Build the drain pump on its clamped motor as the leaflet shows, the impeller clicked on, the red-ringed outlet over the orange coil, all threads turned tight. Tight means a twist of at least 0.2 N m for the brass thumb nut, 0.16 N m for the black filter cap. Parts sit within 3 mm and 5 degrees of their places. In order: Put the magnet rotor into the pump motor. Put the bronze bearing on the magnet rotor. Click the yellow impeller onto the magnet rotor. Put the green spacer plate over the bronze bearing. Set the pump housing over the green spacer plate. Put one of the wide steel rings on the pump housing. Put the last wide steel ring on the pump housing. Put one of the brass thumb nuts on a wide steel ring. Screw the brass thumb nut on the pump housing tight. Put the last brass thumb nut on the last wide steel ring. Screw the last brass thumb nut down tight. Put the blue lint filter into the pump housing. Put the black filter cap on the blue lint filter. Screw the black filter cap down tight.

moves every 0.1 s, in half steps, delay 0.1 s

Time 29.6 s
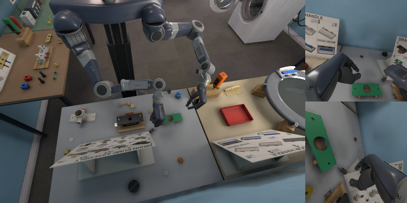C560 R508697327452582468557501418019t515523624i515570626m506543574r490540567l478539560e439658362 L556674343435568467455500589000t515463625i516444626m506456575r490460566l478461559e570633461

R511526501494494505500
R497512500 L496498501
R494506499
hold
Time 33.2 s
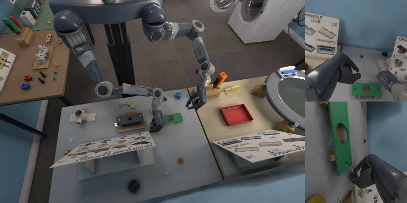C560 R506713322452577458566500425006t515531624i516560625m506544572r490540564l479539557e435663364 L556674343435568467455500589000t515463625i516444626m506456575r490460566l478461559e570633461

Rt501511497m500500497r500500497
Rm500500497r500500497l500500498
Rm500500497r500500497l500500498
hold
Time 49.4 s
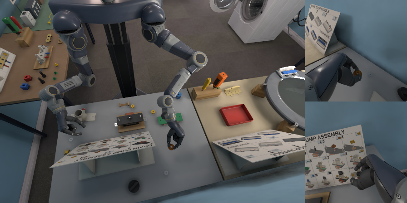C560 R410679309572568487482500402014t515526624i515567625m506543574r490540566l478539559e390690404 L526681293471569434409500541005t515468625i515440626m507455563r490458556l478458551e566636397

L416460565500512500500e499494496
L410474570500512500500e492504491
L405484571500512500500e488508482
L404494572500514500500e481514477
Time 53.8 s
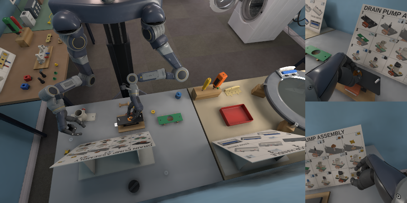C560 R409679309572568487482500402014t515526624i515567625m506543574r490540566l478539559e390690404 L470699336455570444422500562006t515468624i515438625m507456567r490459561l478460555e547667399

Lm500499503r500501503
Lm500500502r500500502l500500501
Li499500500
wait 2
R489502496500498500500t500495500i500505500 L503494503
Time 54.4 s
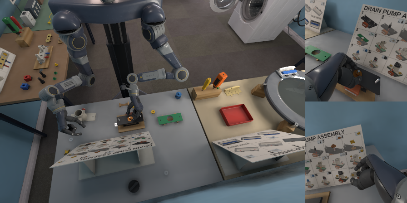C560 R409679309572568487482500402014t515526624i515567625m506543574r490540566l478539559e390690404 L470699336455570444422500563012t515473624i515434625m506457574r490460566l478461560e547667398

R477506488500496500500 L507486505
R454512475501492502500 L518476506500502500500
R434520463500486503500 L532466508502504499500
R418530455500484503500 L557460503505508496500
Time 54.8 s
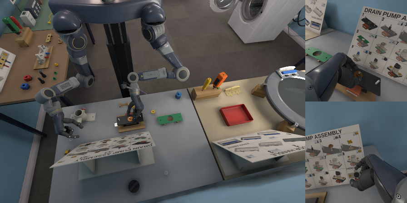C560 R402681305572569491487500401021t515522624i515572625m506543574r490540566l478539559e384688398 L473696337455570445423500563013t515473624i515434626m506457574r490460566l478461560e551664400

R410538452500482503500 L580456500507512492500e580426533
R412544451500482503500 L600458499508514491500e590402551
R413550452500484503500 L608462498509514492500e588388571
R421554456500486503500 L613464497509516492500e575378586
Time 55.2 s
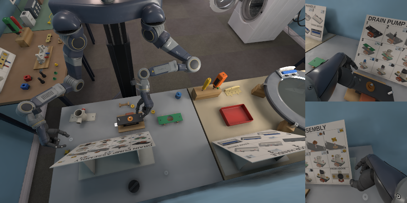C560 R385689296572570500499500400021t515521624i515572625m506543574r490540566l478539559e374683389 L488688337454575452428500569013t515473624i515434626m506457574r490460566l478461560e565650407

R430554461500486503500 L614468495510516490500e556372586
R452548472500490503500 L616474497508516488500e535364575
R473538483500494503500 L614480495507516489500e516362562
R491526492 L604484496508516491500e500374541
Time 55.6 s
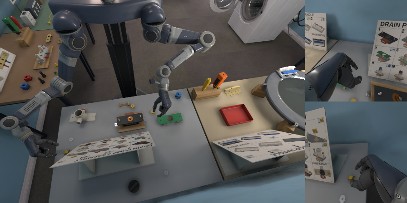C560 R371700287570571507510500400021t515521624i515572625m506543574r490540566l478539559e364673378 L513682336455581463436500577013t515473624i515434626m506457574r490460566l478461560e577622425

R502512499 L590486497507514492500e489394522
L564490497503508495500e488426507
R501502502 L538494500502504496500e490456498
R501502502500500500500 L516498500
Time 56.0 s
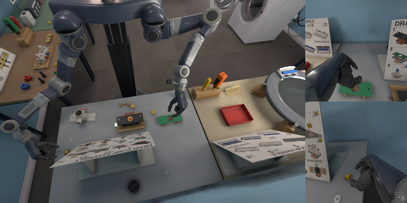C560 R370704286570571508511500401021t515521624i515572625m506543574r490540566l478539559e364672376 L533679335457585471444500583013t515473624i515434626m506457574r490460566l478461560e576600432

hold
hold
hold
hold
hold
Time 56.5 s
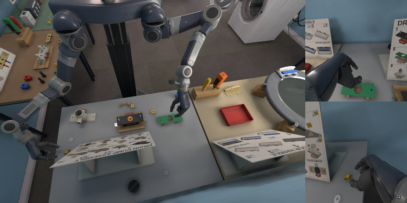C560 R370704286570571508511500401021t515521624i515572625m506543574r490540566l478539559e364672376 L535679335457586471444500583013t515473624i515434626m506457574r490460566l478461560e576597431

R505504503
R512512506500502500500
R523522507500504500500
R532530508498506501500
R532530508
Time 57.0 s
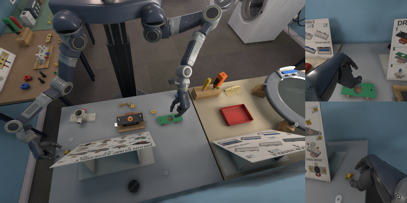C560 R374708287570571507509500400021t515521624i515572625m506543574r490540566l478539559e368676379 L535679335458586471444500583013t515473624i515434626m506457574r490460566l478461560e576597431

R527524504
R517516502
R510508502
hold
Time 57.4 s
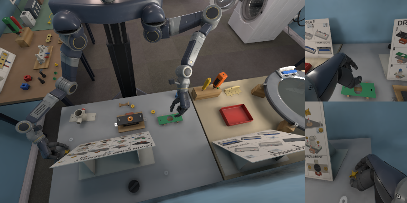C560 R378713287570572505508500400021t515521624i515572625m506543574r490540566l478539559e370678381 L535679335457586471444500583013t515473624i515434626m506457574r490460566l478461560e576597431

hold
Rt500504500i500496500
Rt500505500i500495500
Ri500495500
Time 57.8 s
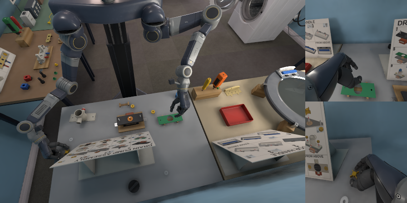C560 R379713287570572505508500400019t515523624i515570626m506543574r490540566l478539559e370678381 L535679335457586471444500583013t515473624i515434626m506457574r490460566l478461560e576597431

Rt500504500i500495500
Rt500503500i500495500
Rt500503500i500495500
Rt500504500i500494500
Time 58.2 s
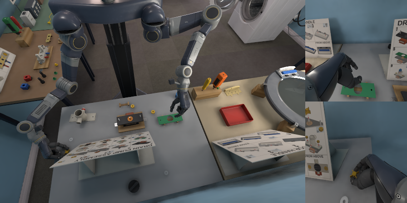C560 R379713287570572505508500400011t515528624i516565626m506543574r490540566l478539559e370678381 L535679335457586471444500583013t515473624i515434626m506457574r490460566l478461560e576597431

Rt500504500i500494500
Rt500504500i500494500
Rt500504500
Rt500504499i501494498
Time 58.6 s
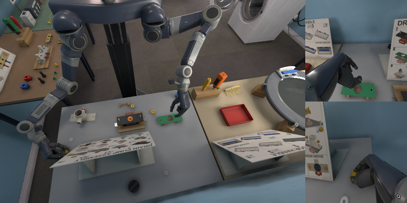C560 R379713287570572505508500400006t515531625i516559626m506543574r490540566l478539559e370678381 L535679335457586471444500583013t515473624i515434626m506457574r490460566l478461560e576597431

Rt501509497i502489496m500500497r500500497l501500498
Rt501514495i502485494
Ri502487495m501500497r500500497l501500497
Rt501516495i502487495m501500497r500500497
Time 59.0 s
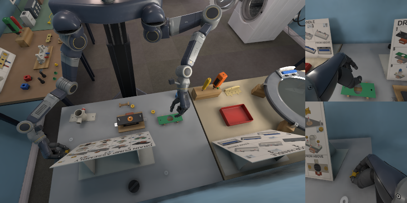C560 R379713287570572505508500400004t515532624i516557625m506543572r490540564l479540557e370678381 L535679335457586471444500583013t515473624i515434626m506457574r490460566l478461560e576597431

Rm500500497l501500498
Rt502515496m500500497r500500497l500500498
hold
R500492503i502486495m500500497r500501497l500500498
R503482503
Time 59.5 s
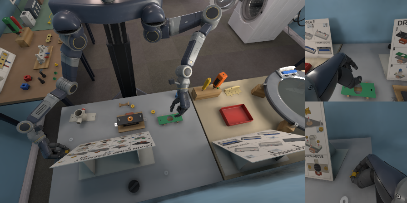C560 R379713287570572505508500400004t515532624i516557625m507544568r490540560l479540554e370678381 L535679335457586471444500583013t515473624i515434626m506457574r490460566l478461560e576597431

R507462505m500500497r500501497l500501498
R515440509500498500500e492500506
R521416514499496498500m500501498r500501498
R529402517499494498500m500501498l500501499
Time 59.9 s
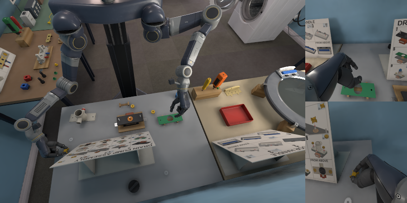C560 R381703288570572506509500400004t515532624i516558626m507544565r490541557l478541552e369678382 L535679335457586471444500583013t515473624i515434626m506457574r490460566l478461560e576597431

R542404523502494499500
R554414529502492499500r499501499l500501499
R570436536500488500500
R585456545500486500500
